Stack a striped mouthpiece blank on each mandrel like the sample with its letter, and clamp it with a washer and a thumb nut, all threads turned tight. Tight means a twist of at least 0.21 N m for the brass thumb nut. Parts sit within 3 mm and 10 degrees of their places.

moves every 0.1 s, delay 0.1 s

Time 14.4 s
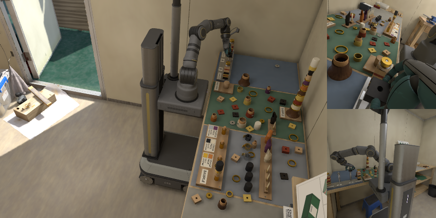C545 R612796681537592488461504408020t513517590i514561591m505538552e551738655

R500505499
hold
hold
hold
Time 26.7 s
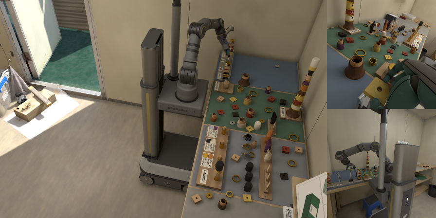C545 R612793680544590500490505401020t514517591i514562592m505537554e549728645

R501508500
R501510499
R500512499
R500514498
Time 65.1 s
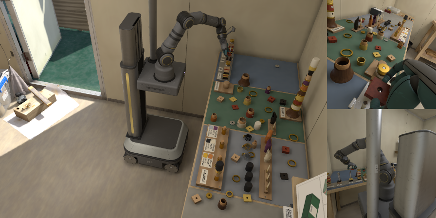C545 R609793678542591494474506404020t514517591i514561592m505538554e532722665

Rm500500501
hold
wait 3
R500500498
R500500497
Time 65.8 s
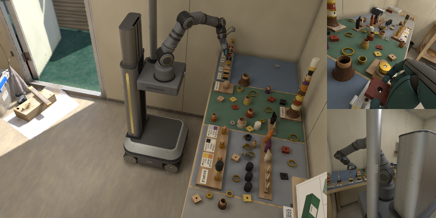C545 R609793678542591495475506403020t514517591i514561592m505537555e532723665

hold
hold
hold
R504499503499500499500
R507500507499499497500
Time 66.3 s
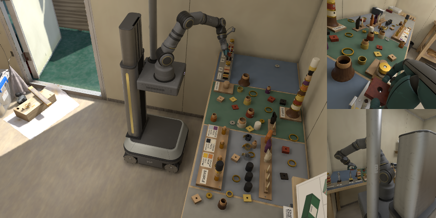C545 R609793677542591495475506403020t514517591i514561592m505537555e532722665

R509502509499499497500
R508504507499499497500e509506502
R506505504
R503506501
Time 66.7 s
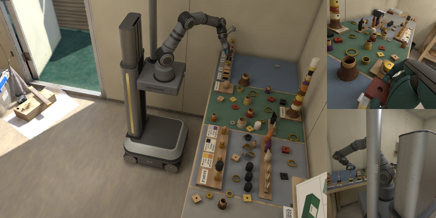C545 R611793680544589494476505403020t514517591i514561592m505537555e535724667

R501508500
R500510500
R500513499
R499515498
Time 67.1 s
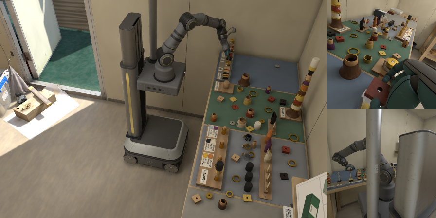C545 R612796681545589494476505403020t514517591i514561592m505537555e536725667

R499511498
hold
hold
hold
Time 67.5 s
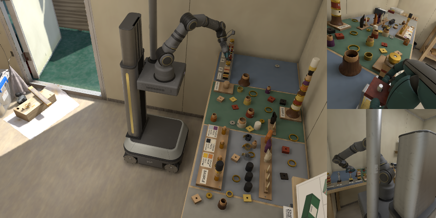C545 R612800681545589494477505403020t514517591i514561592m505537555e537726667

R500506499500501502500t500505499i500494498m500500499
R501514499499502505500i500493498
R501529499498502505500t500506498i501493497m500500498
R501540499497501503500t500507498i501492497
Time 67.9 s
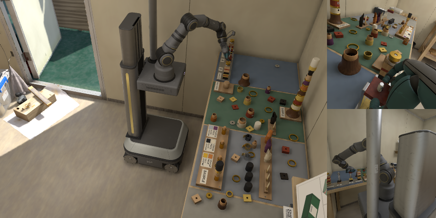C545 R612803681543590493475504403020t514517591i514560591m505537554e539727668

R500542500t500505498i501495498
R500536500498500500500t500504499i501496499
R500525499t500501500i500498500
R500515499499500500500t500499500i499500500
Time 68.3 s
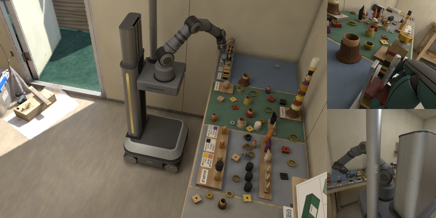C545 R612817681540591489474500403020t514517591i514561591m505537553e545734671

Rt500498500i500501500
R500502499t500498500i500502500
Rt500497500i500502500
Rt498495500i499505499m500500502
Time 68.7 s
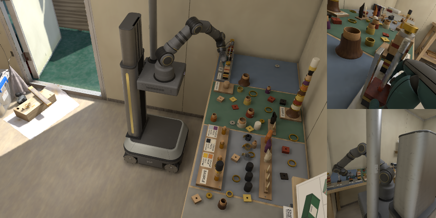C545 R612821681540591488474499403023t514515591i514562592m505537553e547736673

Rt498497500m500500505
hold
R500497500t500500499i500501500m500500505
R500487500m500500504
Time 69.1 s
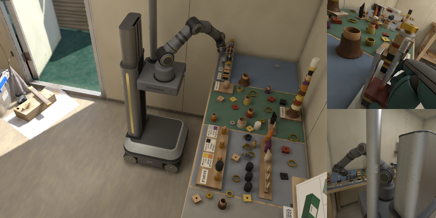C545 R612821681540591489474499403029t512511591i513567591m505537557e547736672

R500474499m500499504
R500461499
R500451498
R500442494500501501500
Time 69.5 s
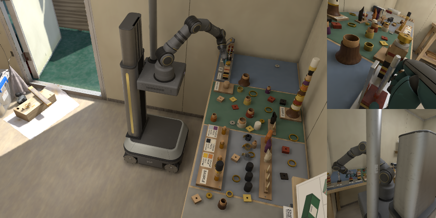C545 R612813681540591489474499403028t513511590i513567591m505536562e544732671

R499437488500503501500
R499443476500506500500
R499455464500508500500
R499473449500512501500
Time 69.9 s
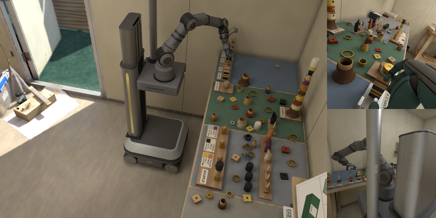C545 R612792677539591488471499404028t513511590i513567591m505536562e537726668

R499489437500514501500
R498506430501516501500e500497479
R498519429501516501500
R498529431501516501500
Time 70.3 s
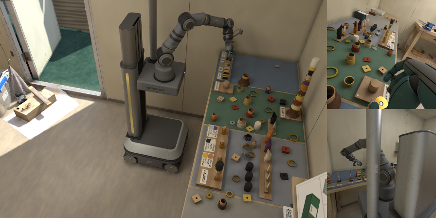C545 R611786656536592482456500410028t513511590i513567591m505536562e534723661

R498535433500515501500
R498539436500515501500
R498543438501514501500
R499546442501513500500
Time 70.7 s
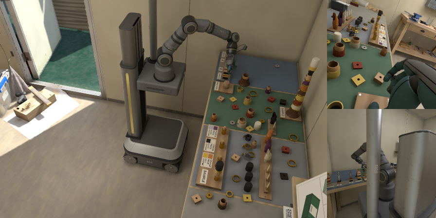C545 R610798631531592476439500421028t513511590i513567591m505536562e539725655

R499547448501512500500
R499542461500509500500
R499534474500506500500
R499520487
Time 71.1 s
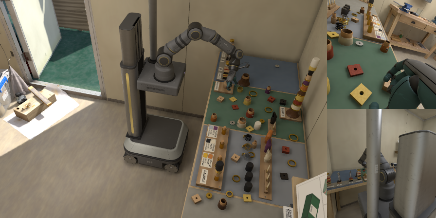C545 R610815612526593473427500431028t513511590i513567591m505536562e547733649

hold
hold
hold
hold
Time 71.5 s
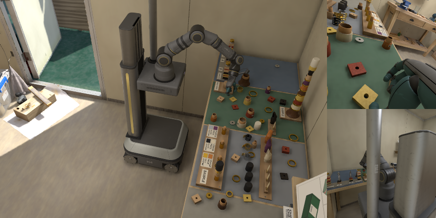C545 R609820609525593472426500433028t513511590i513567591m505536562e550735648

hold
hold
R500500500
R500500501
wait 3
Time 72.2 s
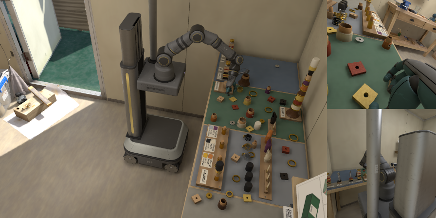C545 R609820609526593472426500433028t513511590i513567591m505536562e550735648

R503511494
R506522490
R507528489
R505523492t500502500i500498500
R503515496t500505500i500495500
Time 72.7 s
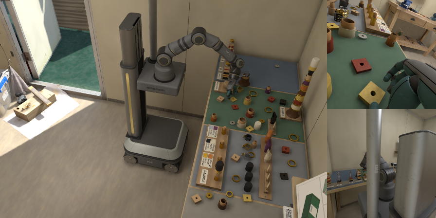C545 R611826607525593472426500433028t513511590i513567591m505536562e553739647

R501507498e503505495
Rt501504500i501495500e501502496
Ri501495500
Rt500498500i500499500
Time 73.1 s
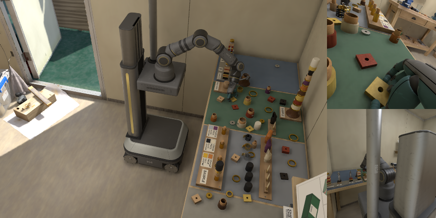C545 R612830606525593472426500433022t513515590i514563591m505536562e555742646

Rt499501500i500497499m500500499
Rt499504499i500496498m500500497
R500498499t500503499i500498499
R499488500t501505499i501496499m500500497
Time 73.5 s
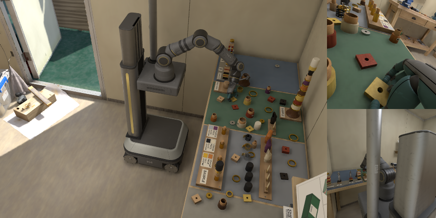C545 R612830606525593472426500433021t513515590i514561591m505536561e555742646

R499473501t501503500m500500497
R500455508500499500500
R501444518500497500500i500496500m500500498
R501441533500493499500t500503499m500501498
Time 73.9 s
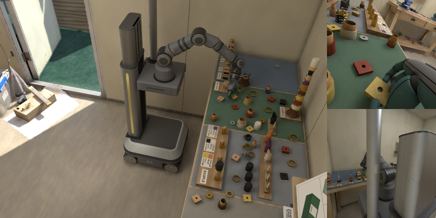C545 R612822607526593472426500433020t514516591i514561591m505536557e552738647

R501445545500490499500t500504499i500495499
R502454556501488499500i501494498m500501498
R502461562501487499500t500505499
R502468567501486499500t500506498i501493498m500500498
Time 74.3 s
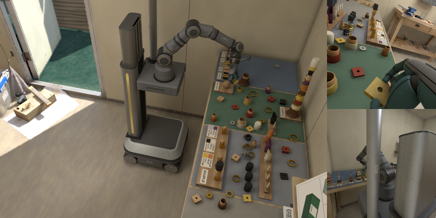C545 R613801622530592476434501425020t514516591i514561592m505537555e542728652

R502473569500486499500t500505498i501494498
R503478571500485499500t500504499i501495499
R503482572501485499500t500503499e497498515
R502486572501485499500t500502499i501496499e500501515
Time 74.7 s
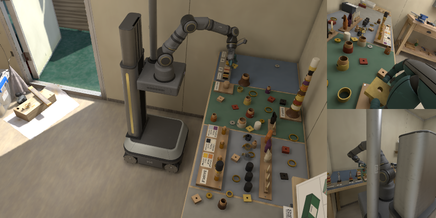C545 R614791647535592482449502414020t514517591i514561591m505537553e537725659

R502489572501485498500i500496499m500500501
R503494573501484499500
R503497574502484499500
R503503572502484499500m500500501
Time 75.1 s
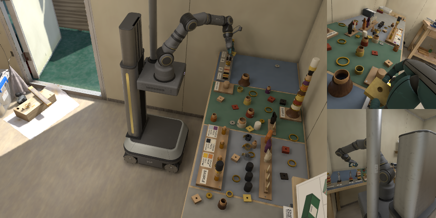C545 R615786675539591490467504406020t514517591i514561592m505537554e538726666

R502508567502486498500
R501514551501489499500t500503499i501495498
R501517534501492499500t500504499i501494498m500500499
R501513516t500503499i501495498
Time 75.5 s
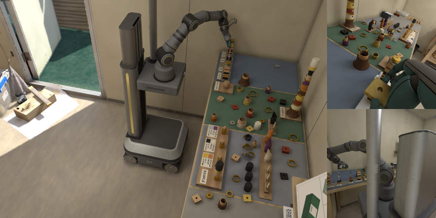C545 R616789700542591498484506401020t514517591i514561592m505537555e541731675

Rt500502499i501496499
hold
Rm500500501
Ri500496499
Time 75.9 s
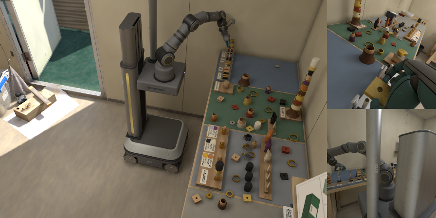C545 R616792704542591501488506401020t514517591i514561592m505537554e542733677

R500500499
hold
hold
R500500498
hold
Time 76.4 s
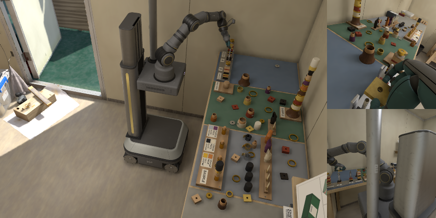C545 R616793704542591501488506401020t514517591i514561592m505537554e542733677

hold
hold
R503499503
R506499507
R508501509499501499500
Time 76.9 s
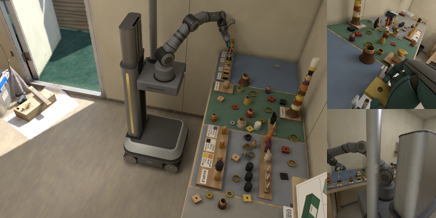C545 R616793704542591501488506401020t514517591i514561592m505537554e542733677

R507503508
R505505505
R502506502
R501508500
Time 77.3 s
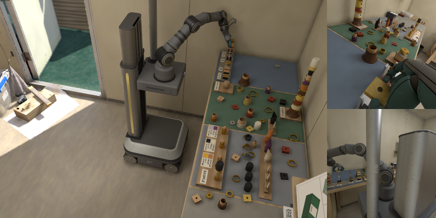C545 R619794707543590499487505401020t514517591i514561592m505537554e545737680

R500510499
R500513499
R499514499
R499511498
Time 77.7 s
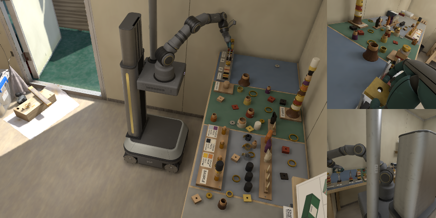C545 R619797708543590499487505401020t514517591i514561592m505537554e545738681

hold
hold
Rt499503499i501495498
Rt499504499
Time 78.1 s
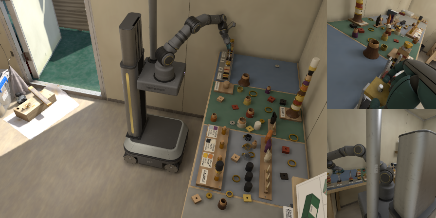C545 R619800708543590499487505401020t514516591i514561592m505537554e546739681

R500500499t499505499i501493498m500500499
R500505500500500503500t499506498
R501513500500501505500t500507498i501492498
R501528500499501504500t500504499i501495499m500500499
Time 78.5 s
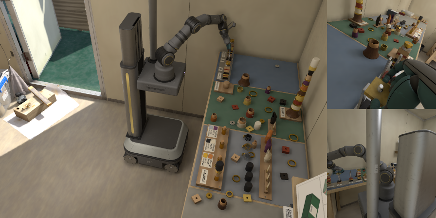C545 R619801708542591499487505401020t513516591i514561591m505537554e546739681

R500539500t500502499i501496499e511518504
R500541500m500500501
R500536499499500500500i500497499m500500501
R500525499t500501500i500499500
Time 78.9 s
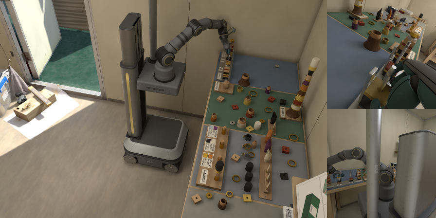C545 R619813708539592498486504401020t513517591i514561592m505537553e550745683

R500515499t500499500i499500500m500500499
R500506499t500498500i500501500
R500502499t500498500i500501500
Rt499497500i500502500
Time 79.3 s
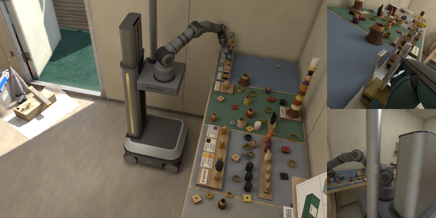C545 R619820708539592497486503401022t513515591i514562592m505537553e551749684

Rt499495500i500505500m500500502
Rt499497500m500500505
Rt500498500i499503500m500499506
R500497499m500499506
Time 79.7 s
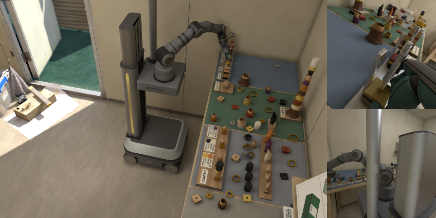C545 R619820708539592497486503401029t512511591i514567592m505537555e551749684

R500487499t501500500m500500504
R500474499m500500503
R500460499
R499450498500499501500
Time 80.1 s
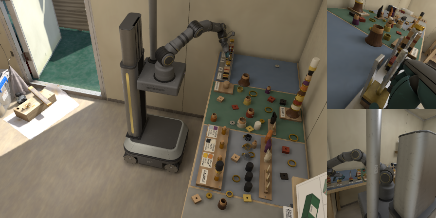C545 R619816708539592497486503401029t513511591i513567592m505536561e550747683

R499441494500496500500
R498435487500491500500
R497435475500483500500
R496440465499477500500
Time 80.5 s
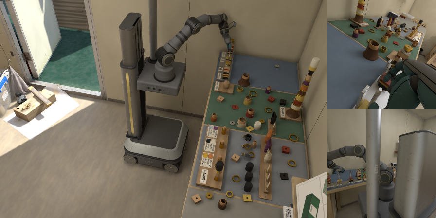C545 R619796706539592499491503400029t513511591i513567592m505536562e545738680

R495450457499473500500
R495459453499471500500
R495468449499470500500
R494474445499470500500
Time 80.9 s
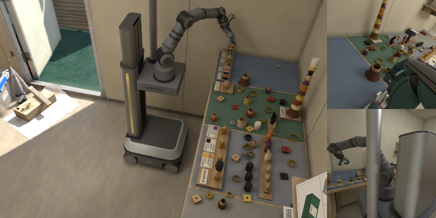C545 R617777692537592511523502403029t513511591i513567592m505536562e530721665

R493481440499470500500
R493485434499471500500
R493492430499472500500
R493498427500474500500
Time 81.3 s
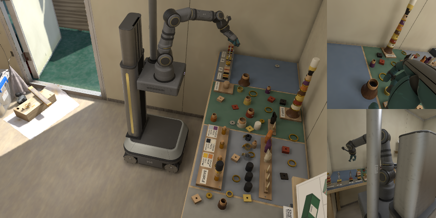C545 R615769672530592523558501418029t513511591i513567592m505536562e509714656

R493506426500478500500
R493512426499482500500
R493522429499486500500
R493531432499489500500
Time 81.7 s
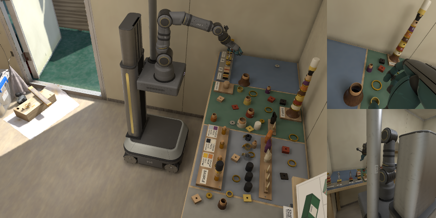C545 R611770645523592531578501438029t513511591i513567592m505536562e502714653

R494541438499492500500
R495549445499495500500
R496557457
R497560468
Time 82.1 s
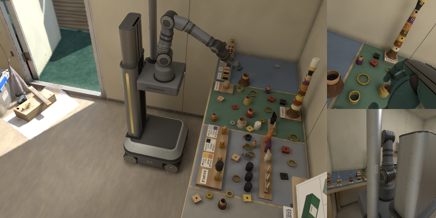C545 R609784622519593533585501447029t513511591i513567592m505536562e510715650

R498554480
R499543490
R500524497
R500510500
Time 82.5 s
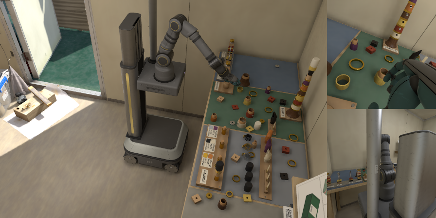C545 R608804613519593533585501447029t513511591i513567592m505536562e521718646

hold
hold
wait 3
R501499500
hold
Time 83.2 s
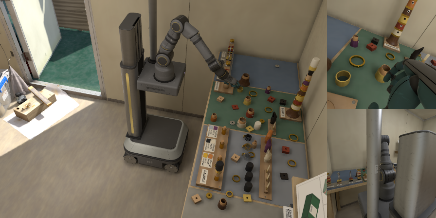C545 R608807613519593532585501448029t513511591i513567592m505536562e523718645

hold
hold
B501498500
B502493500
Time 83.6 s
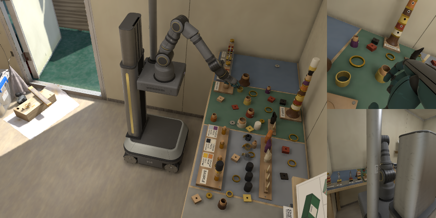C545 R608807613519593532585501448029t513511591i513567592m505536562e523718645

B503486500
B505478500
B507470500
B509463500
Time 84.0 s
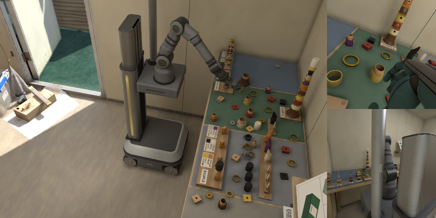C545 R608806606519593532585501448029t513511591i513567592m505536562e523718640

B510457500
B512452500
B513446500
B514441500
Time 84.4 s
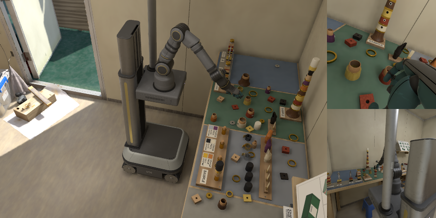C545 R607806587519593532585501448029t513511591i513567592m505536562e522718621

B515437500
R500500499 B516434499
B517432499
B517430500
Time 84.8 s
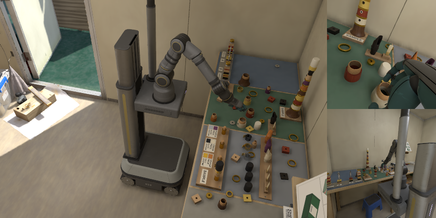C545 R607807558519593532585501447029t513511591i513567592m505536562e522718594

B517429500
B517429500
B517430500
B517432500
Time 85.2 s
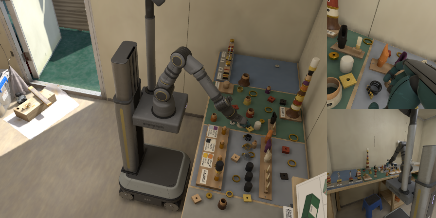C545 R607807527519593532585501447029t513511591i513567592m505536562e522718563

B516434500
B515437500
B514442500
B513447499
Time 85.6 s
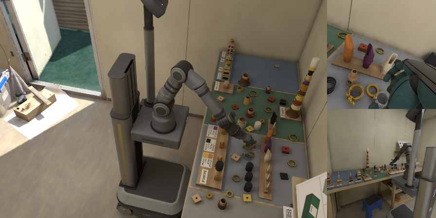C545 R606807498519593532585501447029t513511591i513567592m505536562e521718534

B511452500
B510458500
B508465500
B507472500
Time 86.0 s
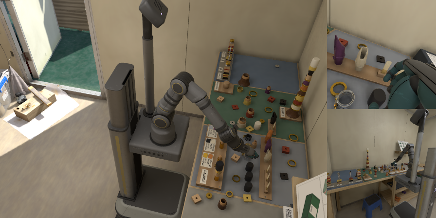C545 R606807478519593532585501447029t513511591i513567592m505536562e521718512

B505479500
B503487500
B501494500
hold
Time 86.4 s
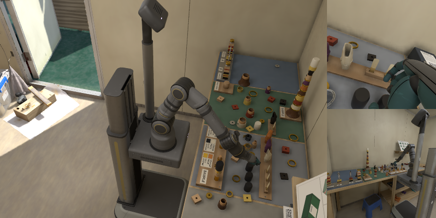C545 R606807470519593533585501447029t513511591i513567592m505536562e521718502

hold
hold
hold
R499499489500497500500
